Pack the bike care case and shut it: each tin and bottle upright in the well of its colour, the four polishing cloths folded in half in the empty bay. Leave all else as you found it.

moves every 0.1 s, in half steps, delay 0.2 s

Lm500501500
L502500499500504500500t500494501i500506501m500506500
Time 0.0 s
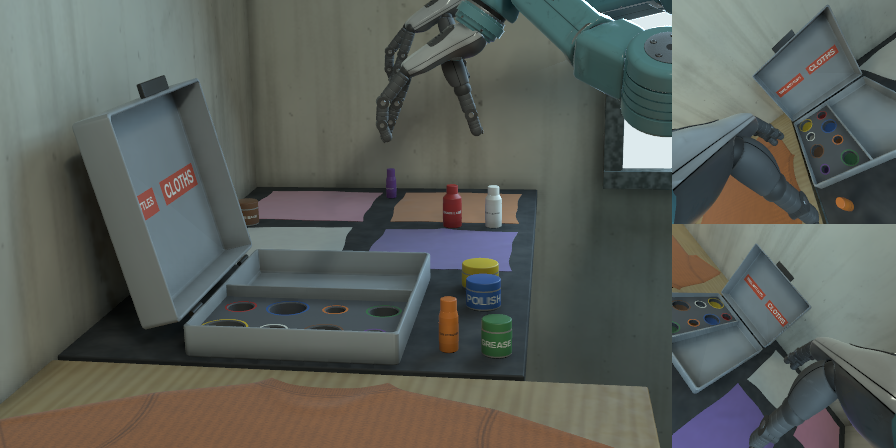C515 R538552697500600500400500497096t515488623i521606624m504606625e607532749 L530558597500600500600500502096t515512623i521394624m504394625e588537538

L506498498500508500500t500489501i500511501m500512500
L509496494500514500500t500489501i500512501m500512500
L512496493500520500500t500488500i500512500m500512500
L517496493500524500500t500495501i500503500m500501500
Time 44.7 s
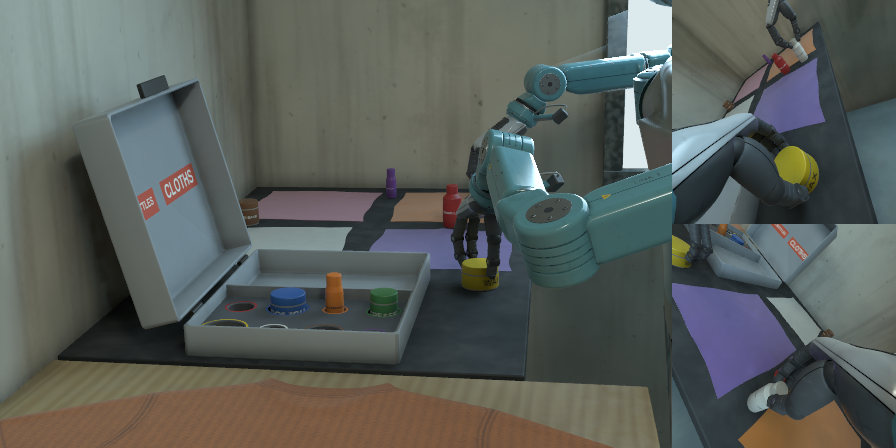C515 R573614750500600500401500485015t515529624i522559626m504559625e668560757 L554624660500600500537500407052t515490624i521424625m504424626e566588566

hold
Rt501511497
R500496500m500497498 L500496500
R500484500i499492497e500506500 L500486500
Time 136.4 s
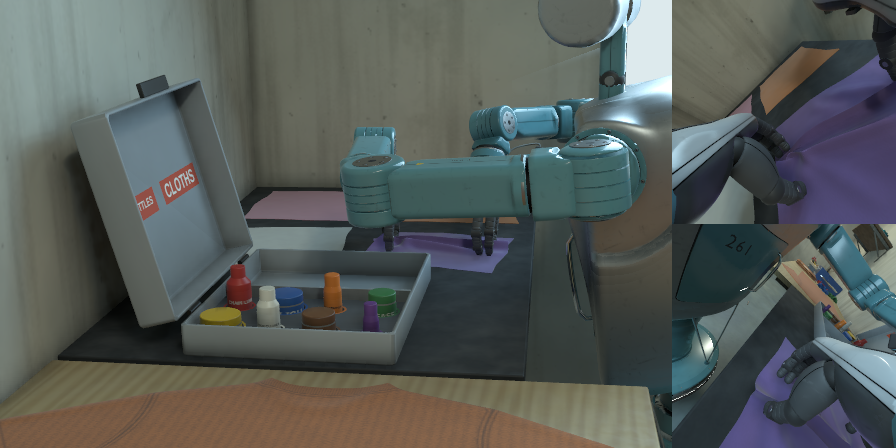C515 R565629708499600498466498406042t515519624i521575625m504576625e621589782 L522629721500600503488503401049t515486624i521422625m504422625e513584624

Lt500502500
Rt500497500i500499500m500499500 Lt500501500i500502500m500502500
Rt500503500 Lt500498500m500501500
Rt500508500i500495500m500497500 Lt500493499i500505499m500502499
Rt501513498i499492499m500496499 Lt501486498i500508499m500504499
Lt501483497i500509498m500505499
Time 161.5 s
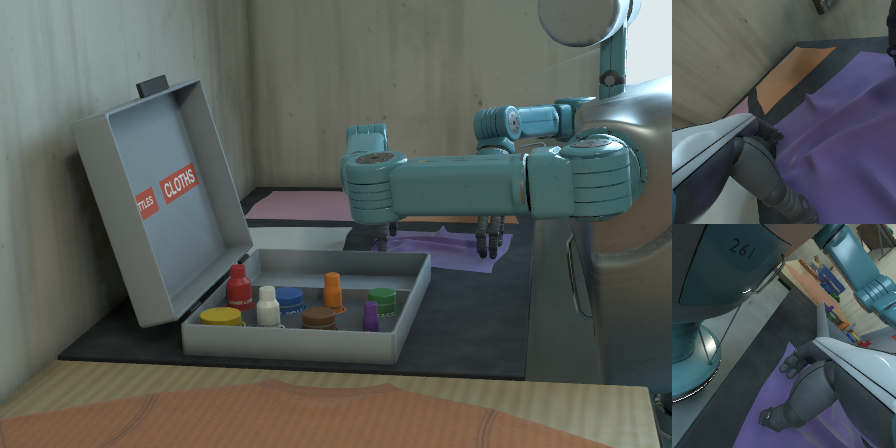C515 R567629706500600500466500406057t515510625i521581625m504584625e620588782 L520630722500600500483500401096t515512623i521394624m504393625e514584628

Rt500509499i500494499m500495500
Rt500505500i500496500m500496500
Rt500502500 Lm500504501
hold
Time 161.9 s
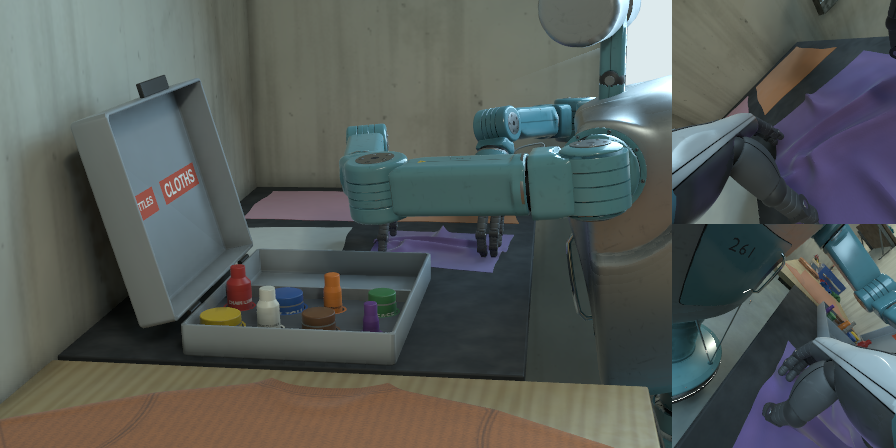C515 R567630706500600500466500406044t516517624i521575625m504578625e620588782 L520630723500600500483500401096t515512623i521394624m504393625e514584627

Rm500498500
Rt500501500i500499500
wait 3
Rt499500500
hold
hold
Lm500505501
hold
hold
Ri500500501
hold
hold
Rm500500501
hold
Rt500501500m500499500
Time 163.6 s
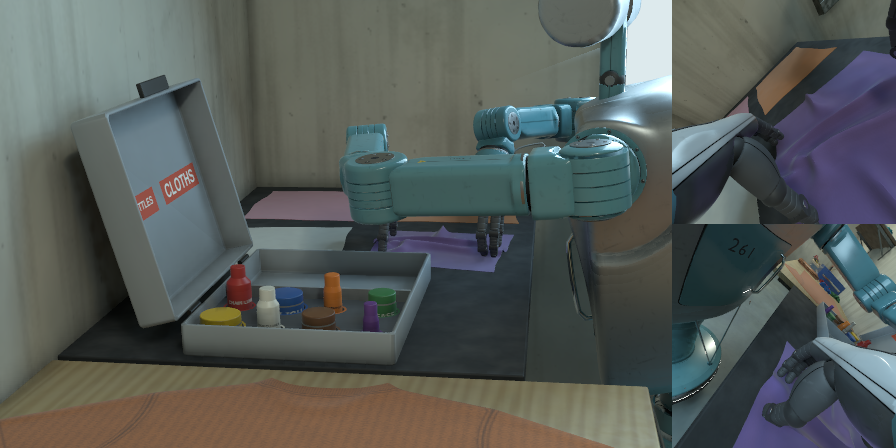C515 R567630706500600500466500406043t515517624i521574626m504574625e620588782 L520630723500600500483500401096t515512623i521394624m504394625e514584627

hold
hold
hold
hold
hold
hold
hold
Lm500504500
hold
hold
hold
hold
Lm499503501
Lm499502501
hold
Lm500502501
hold
hold
hold
hold
Lm500501500
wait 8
Lm500501501
hold
hold
hold
hold
Lm499500500
hold
hold
hold
Lm500500499
hold
hold
Lm500500501
hold
hold
hold
hold
hold
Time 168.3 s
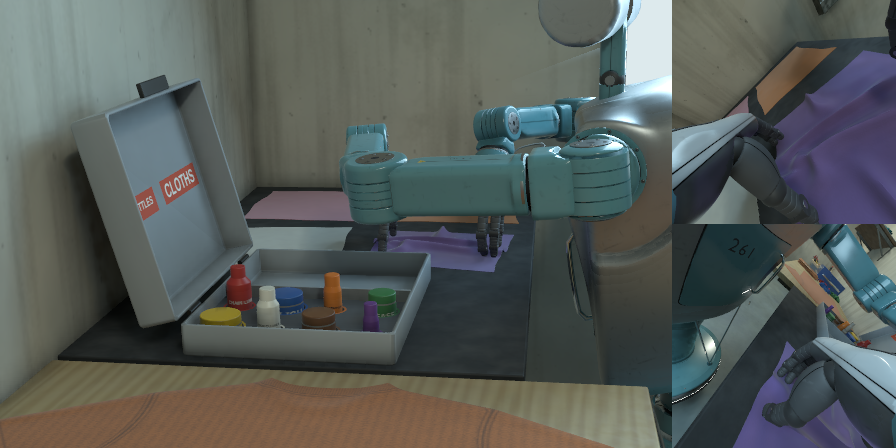C515 R567630706500600500466500406042t515517624i521574626m504574625e620588782 L520630722500600500483500401096t515512623i521394624m504394625e514584627

L498490501
L498478501
L500470500
L500472500t500491502i500502501m500503500
Ri500500499 L500480500t500486502i500508502m500508500
L499494498t500483501i500511501m500511500
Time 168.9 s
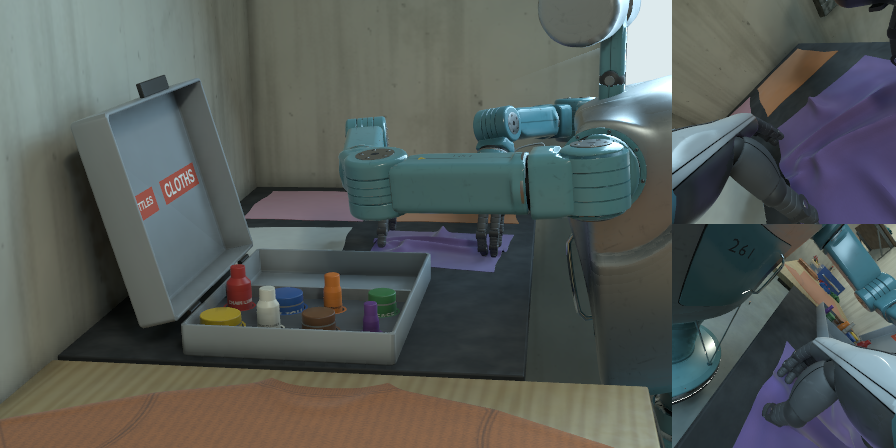C515 R567630706500600500466500406042t515517624i521574626m504574625e620588782 L520625722500600500483500401096t515512623i521394624m504394626e514581628

Ri500499500 L499500496t500488500i500513500m500511500
Lt500490500i500510500m500511500
L499500498t500488500i500510500m500512500
L499500496t500491500i500511500m500512500
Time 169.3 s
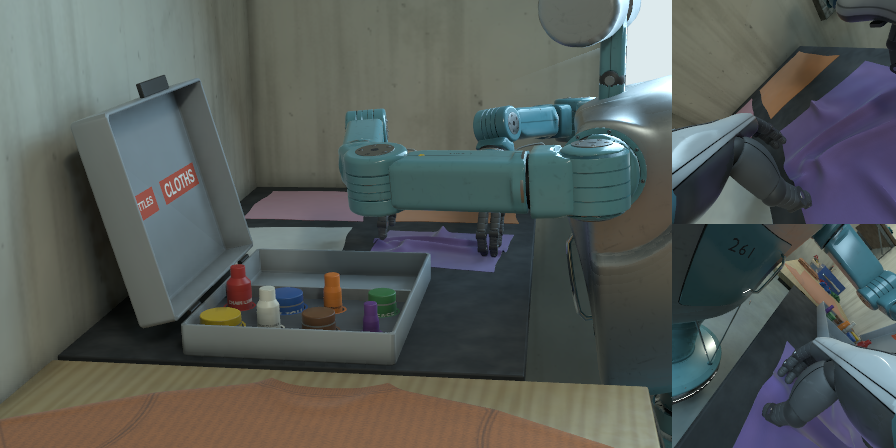C515 R567630706500600500466500406042t515517624i521575625m504574625e620588782 L520623722500600500483500401072t515494624i521408626m504406626e513581627

Lt500494500i500510500m500512500
L499502496t500497500i500511500m500511500
Li500505500m500505500
L499500496t500497500i500505500m500504500
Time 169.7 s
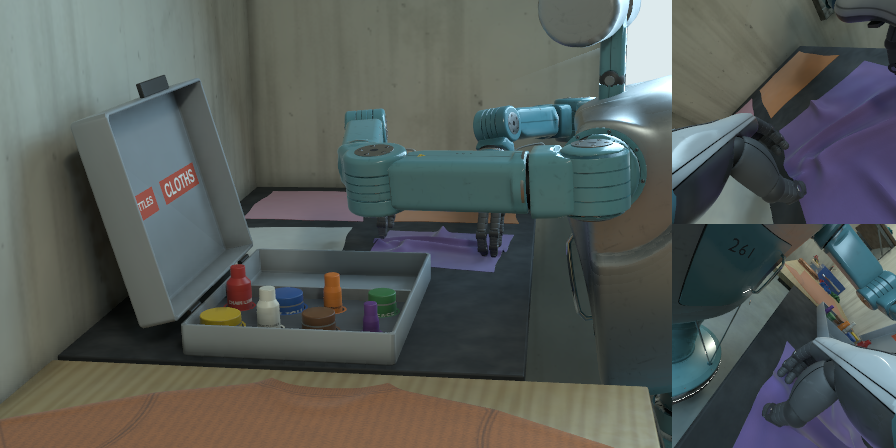C515 R567630706500600500466500406042t515517624i521574625m504574625e620588782 L520623721500600500483500401049t515484624i521420626m504421626e513581626

Lt500497500
L497500497t500499500i500503500
Lt500493499i500505499m500503499
L499500496t500499500i501500500m500501500
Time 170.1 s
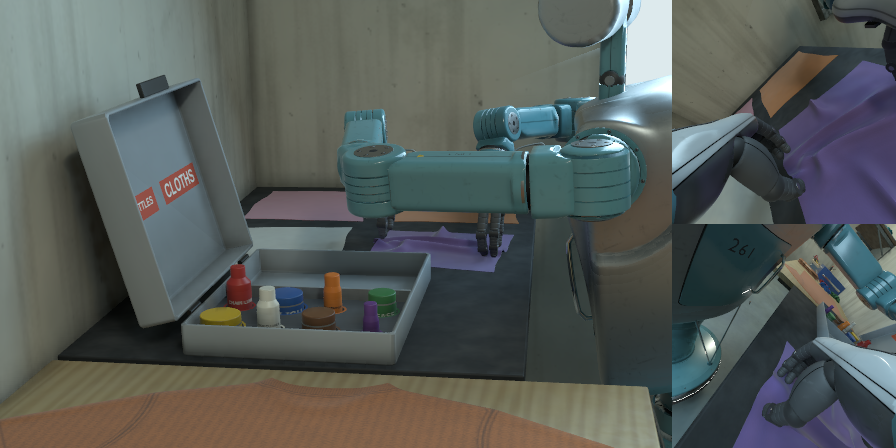C515 R567630706500600500466500406042t515517624i521574625m504574625e620588782 L520623720500600500483500401040t515481625i521427626m504426626e513581626

hold
L499500496i500497500m500499500
Lt500501500
L499502496
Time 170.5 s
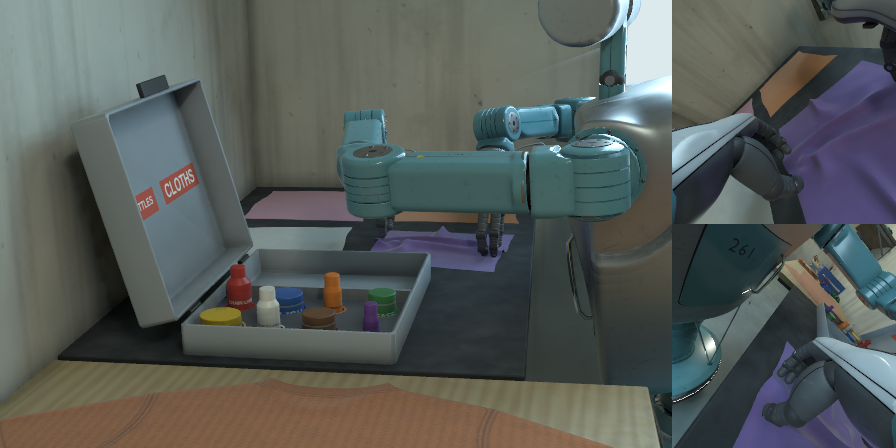C515 R567630706500600500466500406042t515517624i521574625m504574625e620588782 L519623720500600500483500401037t515479624i521428626m504427625e513581625

hold
L499500496
L499500496498500501500
hold
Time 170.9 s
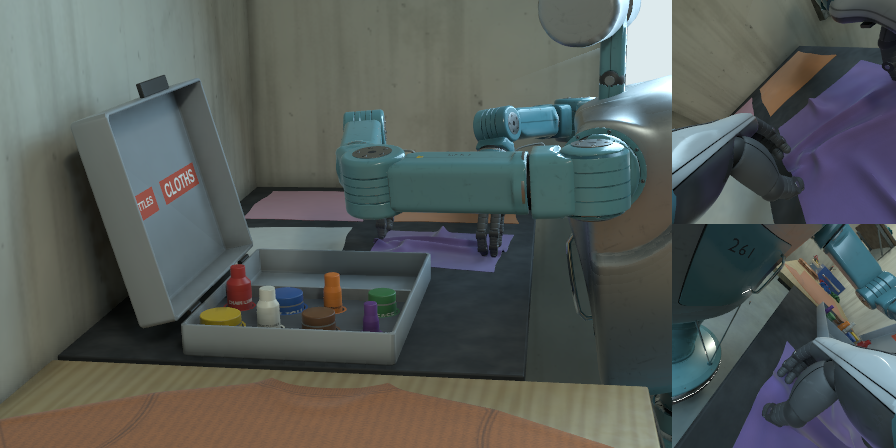C515 R567630706500600500466500406042t515517624i521574625m504574625e620588782 L519623719500600500483500401038t515480624i521426625m504427625e512581624

L500510500
L500520500e499504498
L500524500e499506498
L498520501e499508498
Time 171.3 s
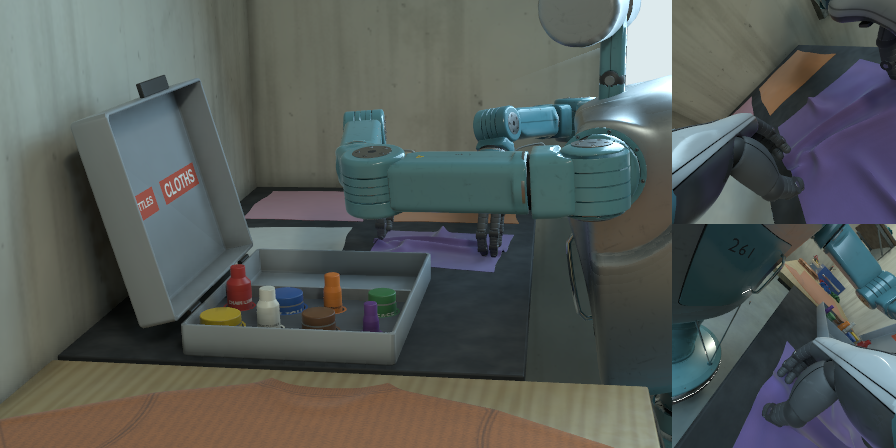C515 R567630706500600500466500406042t515517624i521574625m504574625e620588782 L519624718500600499483499401038t515480624i521426625m504427625e512581624

L498518501
L498514501
L500508500
L500506500
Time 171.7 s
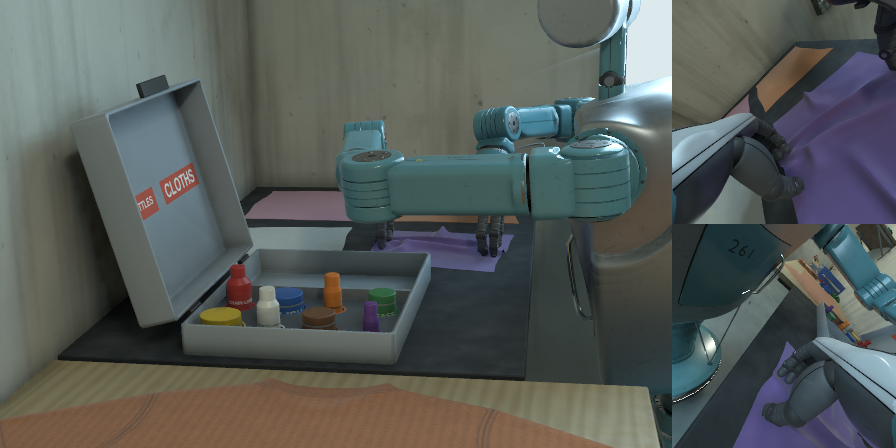C515 R567630706500600500466500406042t515517624i521574625m504574625e620588782 L519629718500600499483499401038t515480624i521426625m504427625e512583624

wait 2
Rt500503500 Lt500498500i500502500m500501500
Rt500508499i500495499m500498500 Lt500495500
R500504500t501513498i500492498m500496499 Lt500499500
Rt501517497i500489498m500495499 Lt500496500i500503500m500501500
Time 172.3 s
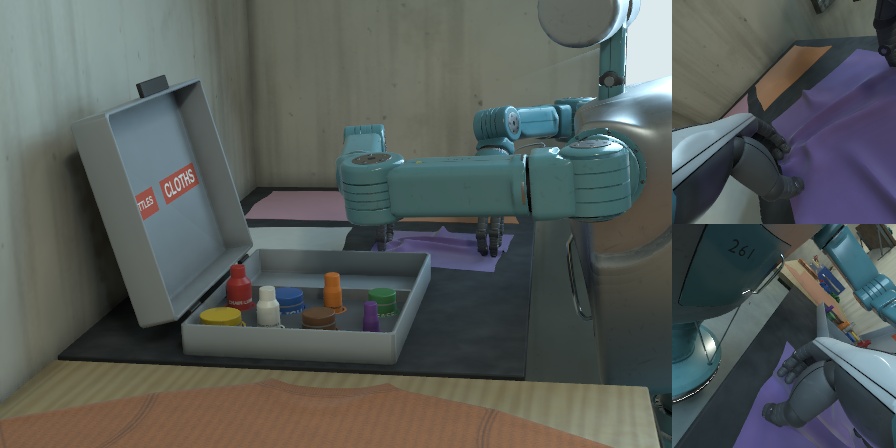C515 R567630706500600500466500406042t515517624i521574625m504574625e620588782 L519629718500600499483499401037t515479624i521427625m504427625e512583624

Rt501513498m500495499 Lt500501500i500501500
Rt500505500i500497500m500497500 Li500501500
Rt500499501 Lt500499500
Rt499497501i500500501m500498501 Lt500494499i500504499m500501500
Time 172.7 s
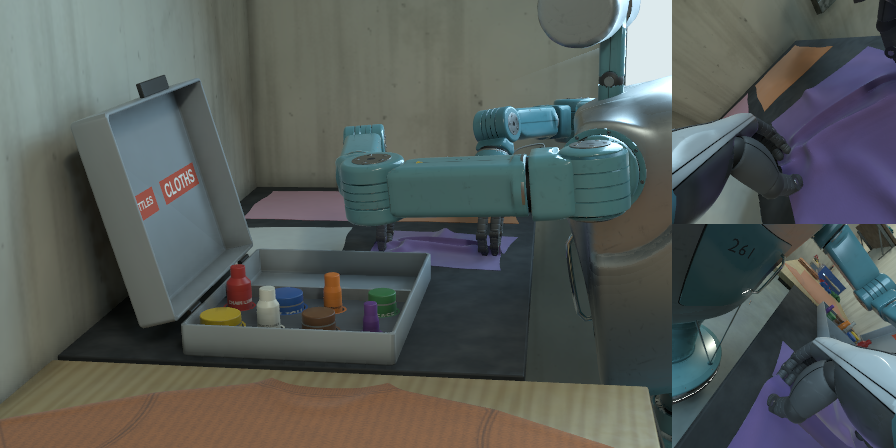C515 R567630706500600500466500406020t516532622i521565624m504569624e619588782 L519629719500600499483499401034t515477624i521427625m504428625e512583624

Rt499497501i500501501m500499501 Lt501500500i500502500
Rt499495501i500503501m500500501 Lt500496500i500504500m500502500
Rt499494502i500505501m500502501 Lt500501500i500501500
Ri500505501 Lt500498500i500502500m500501500
R501504502t500497501i500502501m500500501 Lt500493499i500506499m500502500
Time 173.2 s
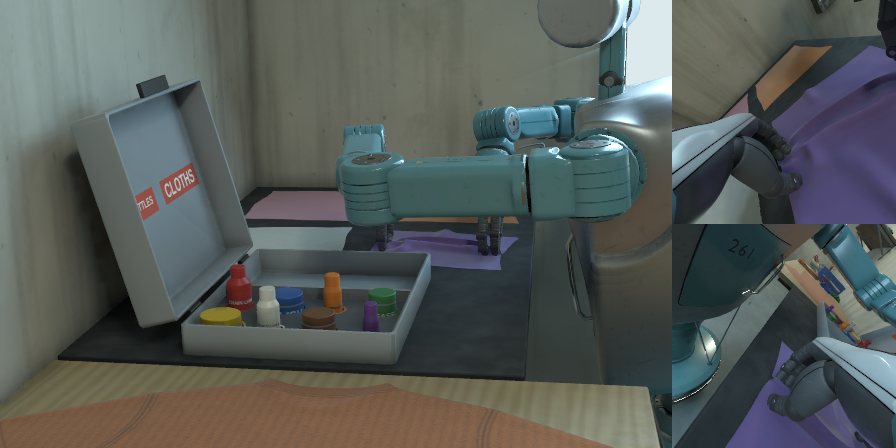C515 R567630706500600500466500406023t515529623i521566625m504568625e620588782 L519629718500600499483499401030t515474624i521429625m504429625e512583624

Rt500496501i500501501 Lt501487497i500509498m500504499
Rt500495501 Lt501486496i500511498m500505499
Ri500502500 Lt501490497m500505499
Rt500499501i500499500m500499500 L500500500t500494498i500505499m500504499
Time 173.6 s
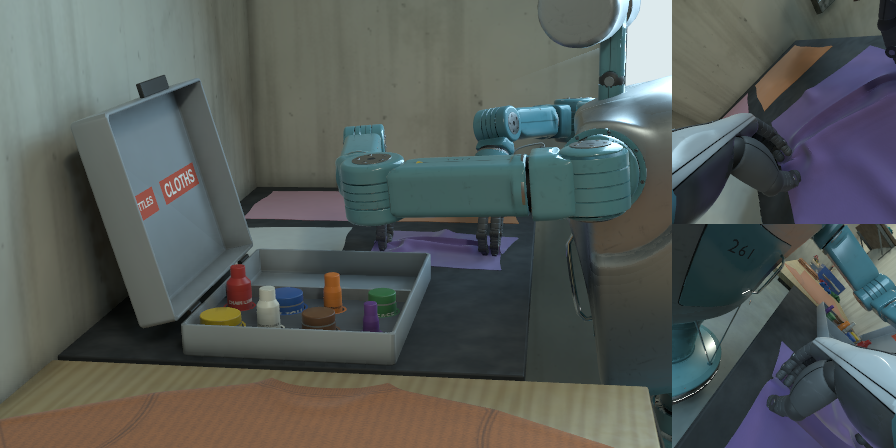C515 R567629706500600500466500406025t515528624i521567625m504568625e620588782 L519630718500600499483499401017t516465623i521435624m504432625e512583624

Lt500496499i500503499
Rt500501500 Lt500496499i500504499m500503500
Rt500508498i500494499m500496499
Rt501514496i500490497m500494498
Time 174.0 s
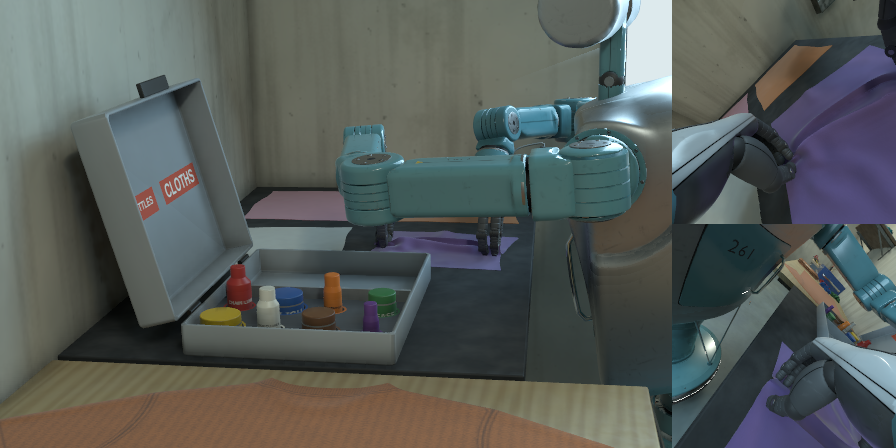C515 R567629706500600500466500406024t515528625i521567626m504567625e620588782 L519630718500600499483499401005t516459621i521440623m504437623e512583624

Rt501516495i500488497 Lt500500501i500501500
Rt501511497m500496499 Lt500498500i500503500m500501500
hold
Ri500496499m500497500 Lt501495499i500505499m500503500
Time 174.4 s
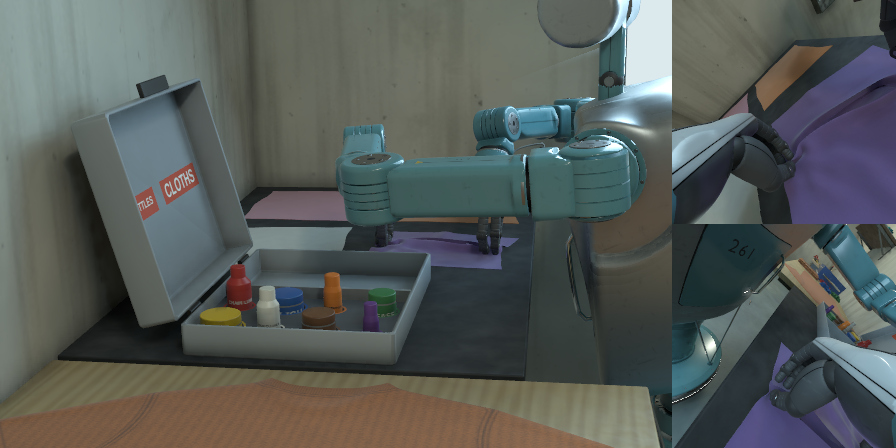C515 R567630706500600500466500406006t516540621i521560624m504562624e620588782 L519629718500600499483499401003t516458621i521441623m504439624e512583624

Rt500503499i500495499m500497500 Lt501494498
Rt500504499 Lt501495499
Ri499494498m500497499 Lt500498500
Lt500500501i499502500
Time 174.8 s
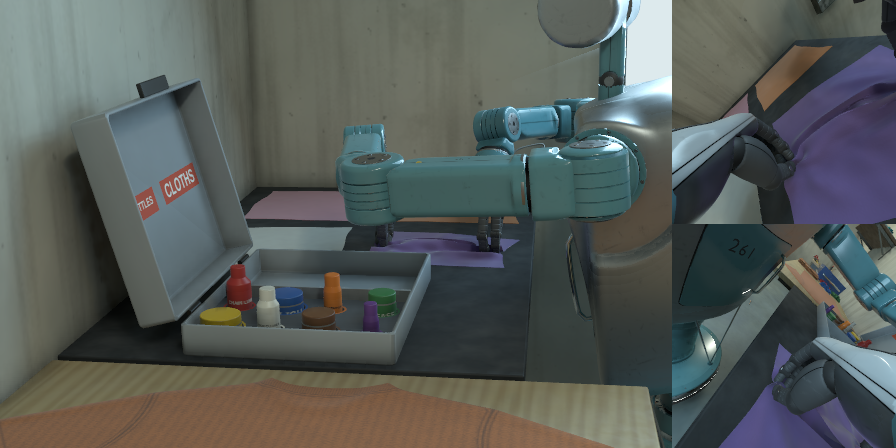C515 R567630706500600500466500406001t516543621i521558624m504559624e620588782 L519629718500600499483499401000t516457621i521442624m504441624e512583624

Rt500501500i499495499m500499500 Lt500502501i499501500m500500501
Rt500499501i500497500m500500501 Lt500503501
Rt500497502i500498500m500501501 Lt500503501i500500501
Lt500503501
hold
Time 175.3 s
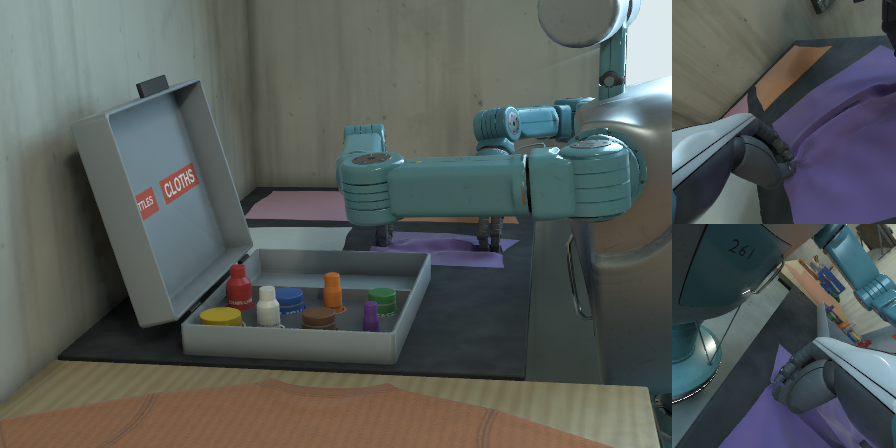C515 R567630706500600500466500406002t515541622i521558624m504558624e620588782 L519629718500600499483499401003t515459623i521442625m504441625e512583624

Rt500499500i500499500m500499500
Rt500498500 Lt500502501
Lt500501501
Rt501504499i500496499m500499500 Lt501496499i500503499m500502499
Rt501510497i500493498m500497499 Lt501489496i500507497m500504498
Rt501511497i500492498 Lt502487495i500509497m500505498
Rt501509497i500492497m500497499
